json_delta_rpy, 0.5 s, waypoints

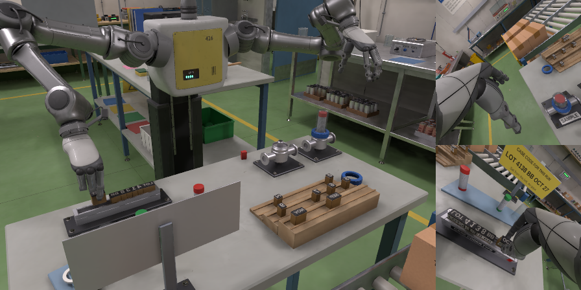R 510 -538 78, 0 0 -100, 100 -5 0, 5, tips 16 36 134, 17 65 135, 7 48 68, -11 47 60. L 598 311 273, 0 0 -100, -100 0 0, 104, tips 9 10 133, 25 -112 135, 7 -113 135, -11 -113 131. Base. Camera 1262 -680 548, -75 50 -44, 56 83 -1

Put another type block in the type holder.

{"right": {"position": {"x": 0.0, "y": 6.3, "z": -8.8}, "rotation": {"roll": 0.1, "pitch": 0.6, "yaw": -0.5}, "grip": 0.00, "thumb": {"thumb_x": 0.0, "thumb_y": 13.0, "thumb_z": -4.0}, "index": {"index_x": 1.9, "index_y": -12.5, "index_z": -4.3}, "middle": {"middle_x": 0.0, "middle_y": -0.5, "middle_z": 0.4}, "ring": {"ring_x": 0.0, "ring_y": 0.1, "ring_z": 0.0}}, "left": {"position": {"x": -0.3, "y": 0.0, "z": 0.2}, "rotation": {"roll": -0.1, "pitch": 0.0, "yaw": 0.0}}, "base": {"forward": -0.2, "left": 0.8, "turn_left": 0.0}}
